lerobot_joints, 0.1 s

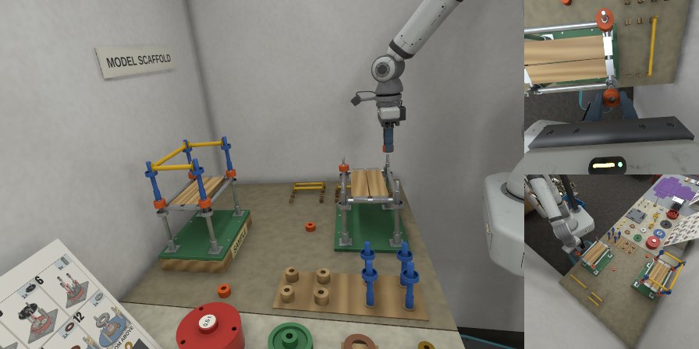R joints 13 7 131 0 42 -29, 412 -85 1017, 0 0 -100, 27 -96 0, 29. Torso joints 528. Base. Camera 262 864 1317, 50 -79 -35, -86 -49 -14
{"j1.pos": 13.4, "j2.pos": 7.1, "j3.pos": 130.9, "j4.pos": -0.4, "j5.pos": 42.1, "j6.pos": -28.8, "grip.pos": 27, "t1.pos": 527.8, "forward.pos": 0.0, "left.pos": 0.0, "turn_left.pos": 0.0}

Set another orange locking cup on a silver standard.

{"j1.pos": 13.3, "j2.pos": 8.0, "j3.pos": 131.2, "j4.pos": -0.4, "j5.pos": 40.9, "j6.pos": -28.7, "grip.pos": 0, "t1.pos": 527.8, "forward.pos": -0.2, "left.pos": 0.0, "turn_left.pos": 0.0}
